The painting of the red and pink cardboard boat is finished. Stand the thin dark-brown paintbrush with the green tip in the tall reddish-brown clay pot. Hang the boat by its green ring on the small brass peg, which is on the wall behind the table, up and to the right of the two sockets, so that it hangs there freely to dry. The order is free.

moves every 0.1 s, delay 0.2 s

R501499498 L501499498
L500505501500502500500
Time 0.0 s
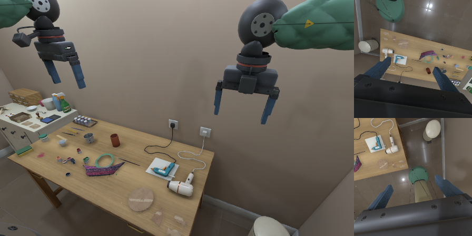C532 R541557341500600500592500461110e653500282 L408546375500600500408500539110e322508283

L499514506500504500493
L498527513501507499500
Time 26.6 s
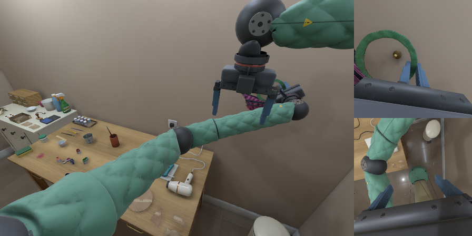C532 R539557340500600500592500461110e649500282 L634571443526485596571435471015e497601368

hold
hold
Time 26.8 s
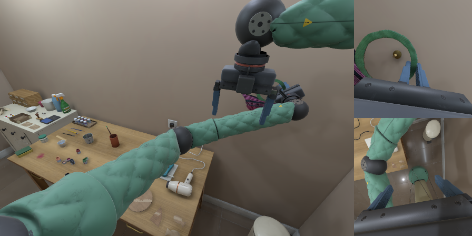C532 R538557340500600500592500461110e649500282 L634571443526485596571435471015e496601368

hold
L501499505501500500500
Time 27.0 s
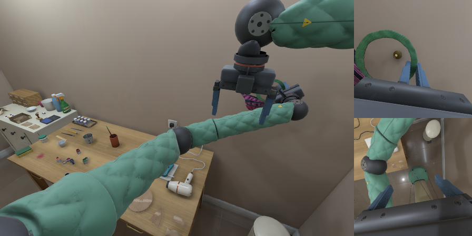C532 R538557340500600500592500461110e649500282 L634571443526485596571435471015e497601368

L503501512
L506504520
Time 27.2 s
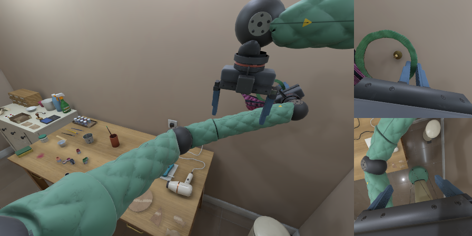C532 R539557340500600500592500461110e649500282 L634571444526485595571436471015e497601368

L507506525
L506509523
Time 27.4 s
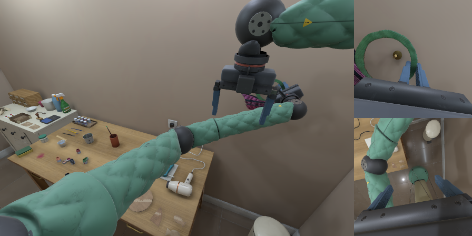C532 R539557340500600500592500461110e649500282 L636572448525484595571436471015e499600368

L504512519
L501514511
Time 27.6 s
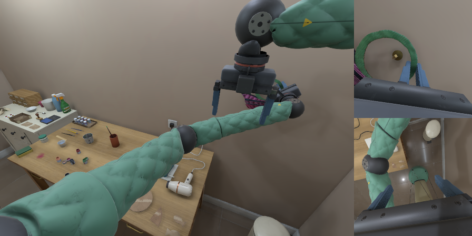C532 R539557340500600500592500461110e649500282 L638575454525484595571436471015e502598367

L500513503
L499511499
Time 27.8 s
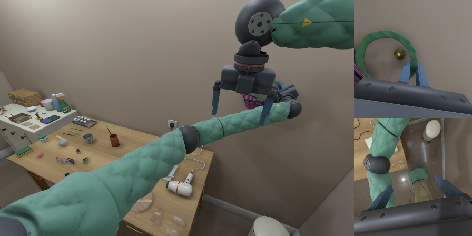C532 R538557340500600500592500461110e649499282 L638578457525484595571436471015e503599366

L498507499
L498503499
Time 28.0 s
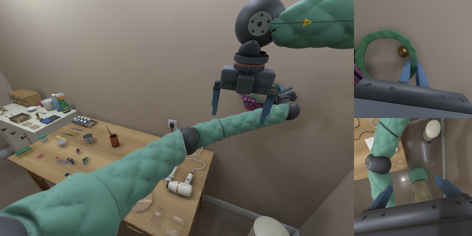C532 R538557340500600500592500461110e649499282 L639581457526484595571436471015e503600365

hold
hold
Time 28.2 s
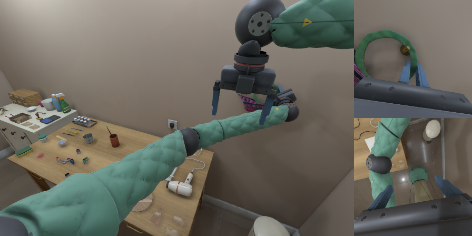C532 R538557340500600500592500461110e649499282 L639582457526484595571436470015e504600365

L498498499500500499520
hold
hold
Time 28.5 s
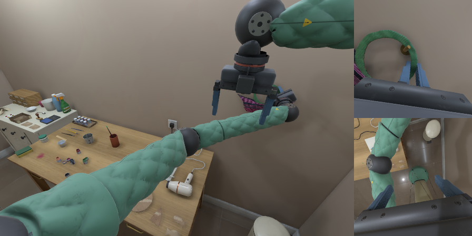C532 R539557340500600500592500461110e649500282 L639582457526484595571436471015e504600365

hold
hold
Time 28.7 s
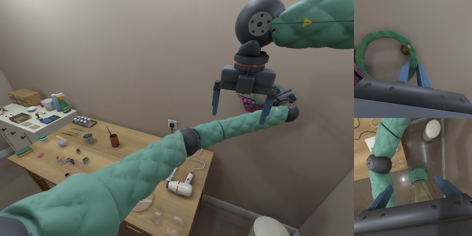C532 R538557340500600500592500461110e649500282 L639582457525484595570435471035e504601365

hold
L497498495
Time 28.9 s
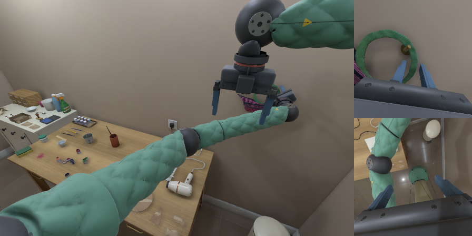C532 R538557340500600500592500461110e649500282 L639582457525484595570435471035e504601365

L496499489e504499498
L494500481500500500508
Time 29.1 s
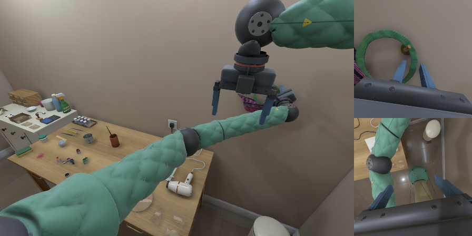C532 R538557340500600500592500461110e649500282 L639582456525484595570435471035e503601365

L490501474
L486502466500500500534
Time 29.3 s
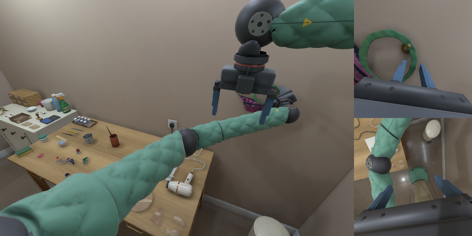C532 R538557340500600500592500461110e649500282 L638583453526484595570435471035e501602366

L483500460
L481498455500500500537
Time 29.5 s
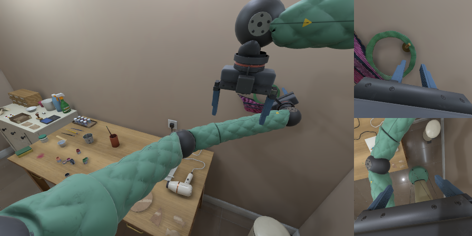C532 R538557340500600500592500461110e649500282 L635583446526485595570435471060e497606366

L479499454e484516500
L481498457501500500521
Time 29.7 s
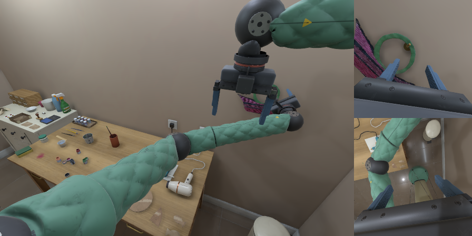C532 R538557340500600500592500461110e649500282 L632584437526485595570435471089e493610366

L485498468
L490499479
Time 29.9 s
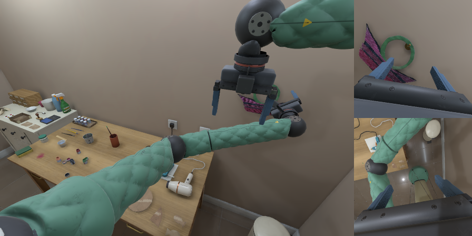C532 R539557340500600500592500461110e649500282 L628583427526485595570436470110e489613367

hold
hold
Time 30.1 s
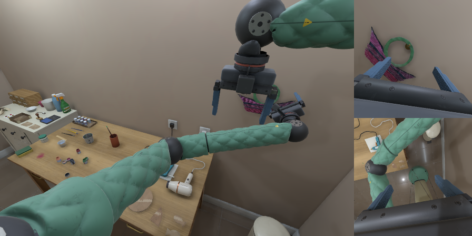C532 R539557340500600500592500461110e649500282 L626583423526484595570436470110e487615367

L498498500
hold
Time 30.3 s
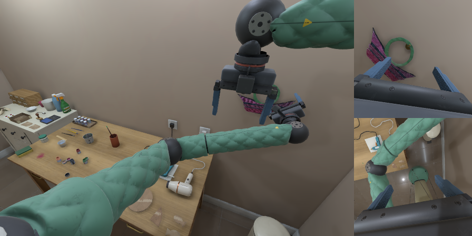C532 R539557340500600500592500461110e649500282 L626584422526484595570436470110e487615367

hold
hold
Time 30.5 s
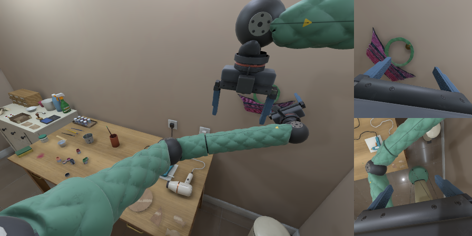C532 R539557340500600500592500461110e649500282 L626584422526484595570436470110e487615367

hold
hold
hold
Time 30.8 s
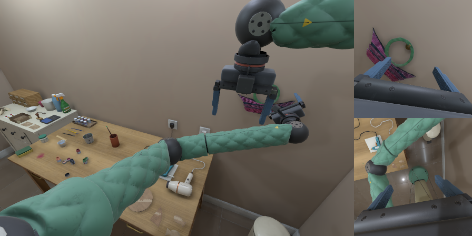C532 R539557340500600500592500461110e649500282 L626583422526484595570436470110e487615367

hold
hold
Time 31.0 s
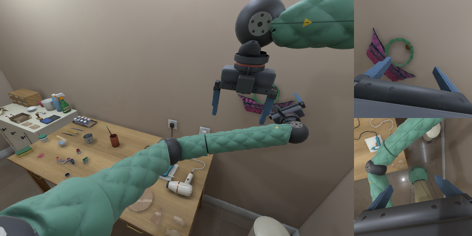C532 R539557340500600500592500461110e649500282 L626583422526484595570436470110e487615367

hold
hold
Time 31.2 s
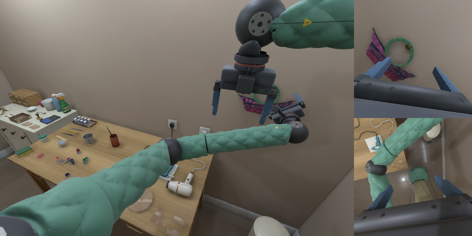C532 R539557340500600500592500461110e649500282 L626584422526484595570436470110e487615367

hold
hold
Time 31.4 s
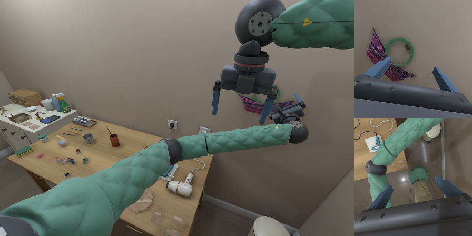C532 R539557340500600500592500461110e649500282 L626584422526484595570436470110e487615367

done
